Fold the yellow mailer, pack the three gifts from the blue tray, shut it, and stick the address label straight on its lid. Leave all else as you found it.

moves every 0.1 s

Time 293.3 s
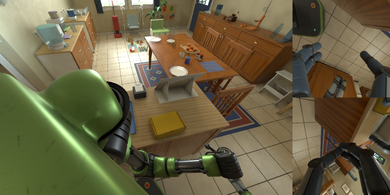C548 R612678269510567574449440561000t500496645i512504647m488504647e534659188 L592675290504600504575495566086t500552645i512449647m488449647e499658281 E551548

L485495518496494497500t500494500i500505500m500506500
L471491536492488494500t500488500i500511500m500512500
L460488549489483492500t500488500i500511500m500512500
L457488552488482491500t500488500i500511500m500512500
L458488553488481491500t500488500i500512500m500512500
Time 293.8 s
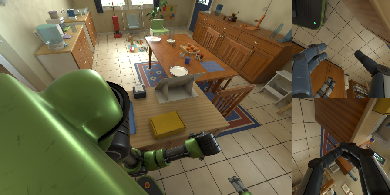C548 R612678269510567574449440561000t500496645i512504647m488504647e534659188 L579671306514599492560498580057t500537646i512462647m488463647e489660284 E551548

L458487552488481491500t500488500i500512500m500512500
L459487552489481491500t500488500i500513500m500512500
L458487551489482491500t500495500i500511500m500507500
L458488551489482492500t500495500i500506500m500506500
L458488551489482492500t500497499i500502499m500502499
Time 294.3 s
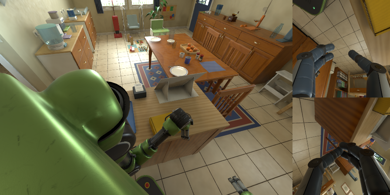C548 R612678269510567574449440561000t500496645i512504647m488504647e535659188 L561665329531593481535507593030t500524646i512477647m488477647e478661284 E551548

L458488552489482492500t500492498i500505498m500506498
L458488552488481492500t500498499i500503499m500502499
L458488551488481491500t500496499i500505499m500504499
L459488551489481491500t500503501i500499501m500499501
L458488551489482492500m500499501
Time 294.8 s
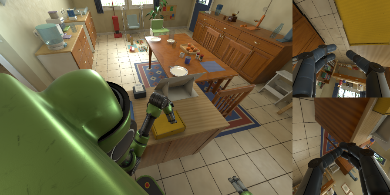C548 R612678269510567574449440561000t500496645i512504647m488504647e535659188 L543660352550583476510522597023t500520645i512481646m488480646e478660286 E551548

L458488551489482492500
L458488550488482492500
L458488550488482492500
L459488551489482492500
L459488550489481492500
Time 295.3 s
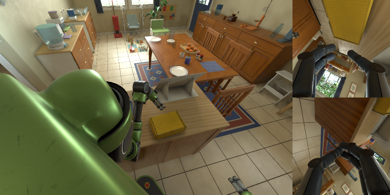C548 R612678269510567574449440561000t500496645i512504647m488504647e535659188 L526655374567571478488539591026t500522645i512479647m488479646e479659300 E551548

L458488550489481491500
L458488550488481491500
L458488550488482491500
L459488549488482492500
L459488549489482492500
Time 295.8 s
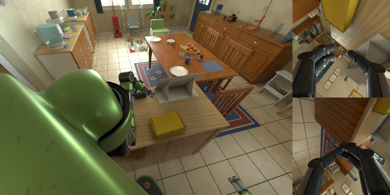C548 R612678269510567574449440561000t500496645i512504647m488504647e535659188 L508650396581558487471558576026t500522645i512479647m488479646e474654316 E551548

L459487549489481492500
L459487549489481492500
L460487549488481492500
L460488549488482491500
L460487548488482491500
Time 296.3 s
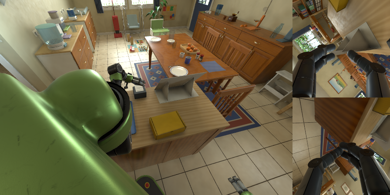C548 R612678269510567574449440561000t500496645i512504647m488504647e535659188 L490644419589545501462575555026t500522645i512479647m488479646e465646332 E551548

L460487548489481492500
L460487548489481492500
L460487549489481492500
L460487549488481491500
L460487548488481492500
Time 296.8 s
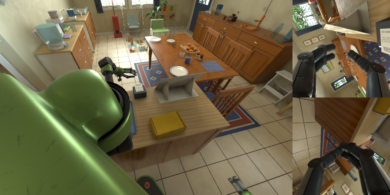C548 R613678269510567574449440561000t500496645i512504647m488504647e535659187 L472639441592534519462588529026t500522645i512479647m488479646e455632346 E551548

L460487548488481492500
L460487548489481492500
L462487545489482492500
L474490531492487495500
L487494515
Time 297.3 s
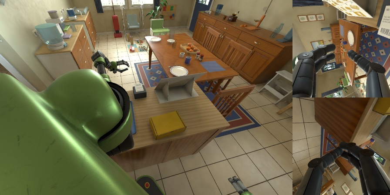C548 R613678269510567574449440561000t500496645i512504647m488504647e535659187 L457634460589528536468595506026t500522645i512479647m488479646e445612358 E551548

hold
hold
hold
hold
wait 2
L501498497
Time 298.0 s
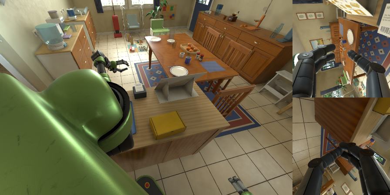C548 R613678269510567574449440561000t500496645i512504647m488504647e535659187 L457634461588529537467594505026t500522645i512479647m488479646e445610359 E551548

hold
hold
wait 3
R500501499 L500500498
R500505499e501506500 L500505498e500505500
R500512499e501512500 L500511498e500512500
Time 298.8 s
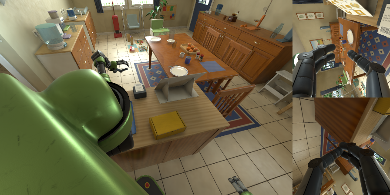C548 R613679269510567574449440561000t500496645i512504647m488504647e535659187 L457634460588529537467594505026t500522645i512479647m488479646e445611359 E551548

R500518498e501520500 L500517499e500519500
R500524499e500524500 L500522499e500523500
R500529499e499526499 L500528499e500526500
R500532499e499526499 L500531498e500527500
R500530498e499526499 L500529498e500527500
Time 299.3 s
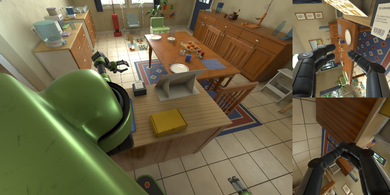C548 R613680269510567574449440561000t500496645i512504647m488504647e535659187 L457635460588529537467594505026t500522645i512479647m488479646e445611359 E551548

R500527498e500526500 L499526498e500526500
R500525498e500526500 L499525498e500526500
R500525499e500526500 L500525498e500525500
R500524499e501526500 L500524499e500525500
R500525499e501526500 L500524499e500525500
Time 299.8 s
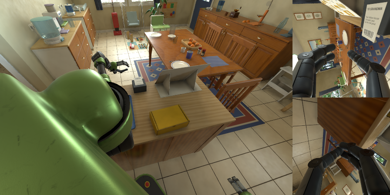C548 R613680269510567574449440561000t500496645i512504647m488504647e535659187 L457636460588528537467594505026t500522645i512479647m488479646e445611358 E551548

R500526499e500526500 L500524499e500525500
R500527499e500526500 L500525498e500526500
R500526499e500526500 L500525498e500526500
R500526499e500526500 L500525498e500526500
R500525499e500526500 L500524499e500525500
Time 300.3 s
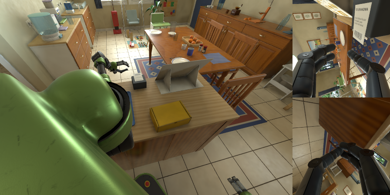C548 R613680269510567574449440561000t500496645i512504647m488504647e535659187 L457636460588529537467594505026t500522645i512479647m488479646e445611358 E551548

R500525499e500526500 L500524499e500525500
R500525499e500526500 L500524499e500525500
R500525499e500526500 L500524498e500526500
R500525498e500526500 L500524498e500526500
R500523498e501526500 L500522498e500525500
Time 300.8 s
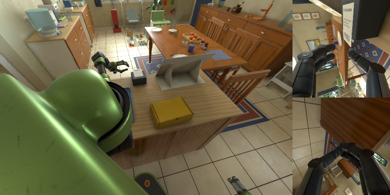C548 R613680269510567574449440561000t500496645i512504647m488504647e535659187 L457636460588529537467594505026t500522645i512479647m488479646e445611359 E551548

R500520499e502526501 L500519499e500524501
R500515499e502521501 L500514499e500519501
Re502513501 Le500512501
hold
hold
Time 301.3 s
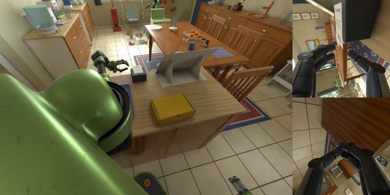C548 R613678269510567574449440561000t500496645i512504647m488504647e535659188 L457634461588529537467594505026t500522645i512479647m488479646e445611359 E551548

hold
R499501499
hold
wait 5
L508502501501498500500
L517505504501497500500
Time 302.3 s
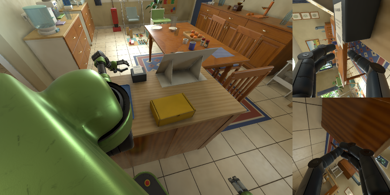C548 R613678269510567574449440561000t500496645i512504647m488504647e535659187 L458635461588528538467594505026t500522645i512479647m488479646e446611359 E551548

L522506506
L520505507
L518504506
L516504506
L516504506
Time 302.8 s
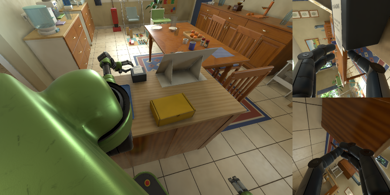C548 R613678269510567574449440561000t500496645i512504647m488504647e535659187 L467638465587528540467594505026t500522645i512479647m488479646e450613359 E551548

L515503505
L510502503
L505500501
hold
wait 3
Lt500496500i500505500m500504500
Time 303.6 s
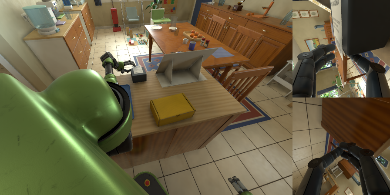C548 R613678269510567574449440561000t500496645i512504647m488504647e535659187 L470639466587528540467594505026t500522645i512479647m488479646e452612360 E551548

hold
Lt500496500i500505500m500504500
Lt500496500i500505500m500504500
Lt500496500i500505500m500504500
Lt500496500i500505500m500504500
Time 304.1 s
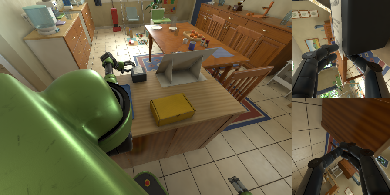C548 R613678269510567574449440561000t500496645i512504647m488504647e535659187 L470639466587528540467594505013t500516645i512486647m488485646e452612360 E551548

Lt500496500i500505500m500505500
Lt500496500i500505500m500505500
Lt500496500i500501499m500505500
Lt500496500i500500499m500505500
Lt500496500m500505500
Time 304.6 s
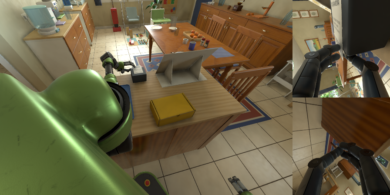C548 R613678269510567574449440561000t500496645i512504647m488504647e535659187 L470639466587528540467594505002t500510645i512489647m488492647e452612360 E551548

Lt500496500m500504500
Lt500499499i500502499m500501499
Lt500496498i500505498m500503498
Lt500492496i500508497m500506497
Lt500491496i500509497m500507497
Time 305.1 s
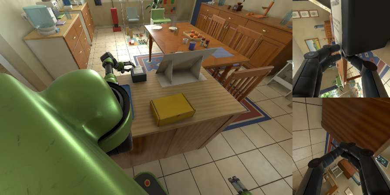C548 R613678269510567574449440561000t500496645i512504647m488504647e535659187 L470639466587528540467594505000t500507645i512490646m488494646e452612360 E551548

L500499498m500508497
hold
hold
hold
L499497499
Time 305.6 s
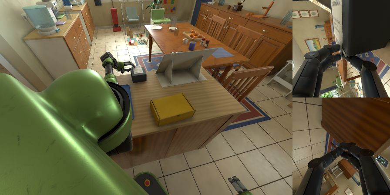C548 R613678269510567574449440561000t500496645i512504647m488504647e535659187 L470639466587528540467594505000t500506644i512490646m488494646e452612360 E551548

L499493501
L498488503
L497483505
L495479505t500494497i500506498
L494474501t500496498i500505498m500505497
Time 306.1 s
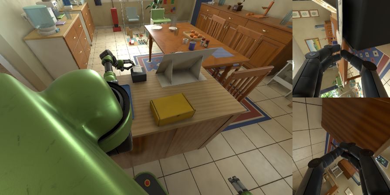C548 R613678269510567574449440561000t500496645i512504647m488504647e535659187 L469634468587528540467594505000t500506644i512492646m488494646e451608362 E551548

L492469497
L491466494m500505498
L490466494
L489466494
L491470495
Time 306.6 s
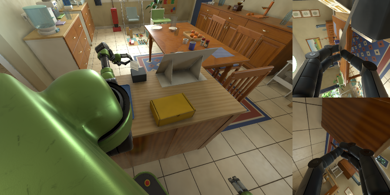C548 R613678269510567574449440561000t500496645i512504647m488504647e535659187 L465620467587528540467594505000t500507644i512492646m488494646e449605363 E551548

L494481496
hold
hold
hold
hold
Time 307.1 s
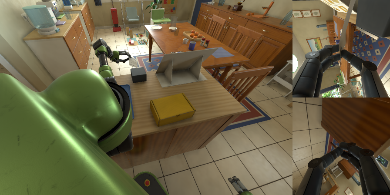C548 R613678269510567574449440561000t500496645i512504647m488504647e535659187 L464616466587528540467594505000t500507644i512492646m488494646e448604363 E551548

L500498498
hold
hold
hold
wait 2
R500499499
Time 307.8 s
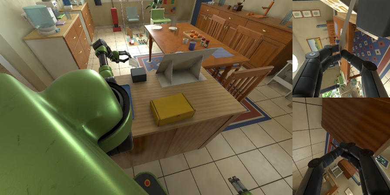C548 R613678269510567574449440561000t500496645i512504647m488504647e535659187 L464616466587528540467594505000t500507644i512492646m488494646e448604363 E551548

R500495499e501496500 L500494498e500496500
R500488499e501489500 L500487498e500488500
R500480499e501481500 L500478499e500480501
R500472499e502477501 L500471499e500474501
R500469499e502475502 L500468498e500472501
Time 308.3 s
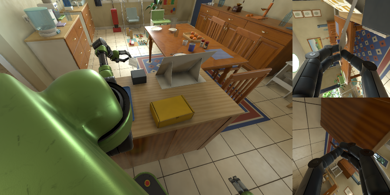C548 R613677269510567574449440561000t500496645i512504647m488504647e535661188 L464615466587528540467594505000t500507644i512492646m488494646e448605363 E551548

R500469499e502474501 L500469498e500472501
R500472499e501474500 L500471498e500473501
R500473499e500474500 L500472499e500473501
R500474499e500474500 L500473499e500473501
R500475498e500474500 L500474498e500474500
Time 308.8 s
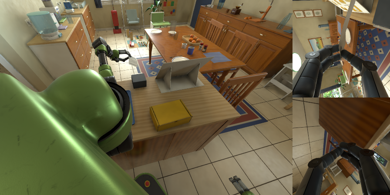C548 R613676269510567574449440561000t500496645i512504647m488504647e536661188 L464614466587528540467594505000t500507644i512492646m488494646e448604363 E551548

R500475498e500474500 L500474498e500474500
R500476499e500474500 L500475498e500475500
R500480499e499474499 L500479498e500476499
R500488499e499482499 L500487498e500484499
hold
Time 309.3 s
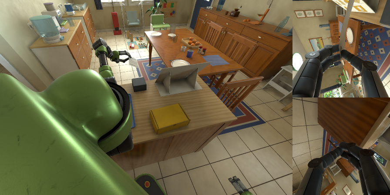C548 R613678269510567574449440561000t500496645i512504647m488504647e535660188 L464616466587528540467594505000t500507644i512492646m488494646e448604363 E551548

Lt500496499m500506497
hold
hold
hold
hold
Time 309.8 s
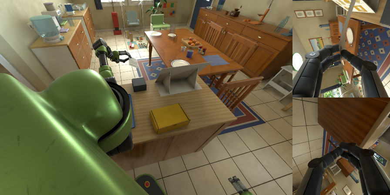C548 R613678269510567574449440561000t500496645i512504647m488504647e535659187 L464616466587528540467594505000t500507645i512492646m488495646e448604363 E551548

hold
R495494511498493497500 L511504481499499499500
R490489524496486494500 L523509463
R486485534494481492500 L532514449498499498500
R485484537494479492500 L534514445t500494498i500506498m500507497
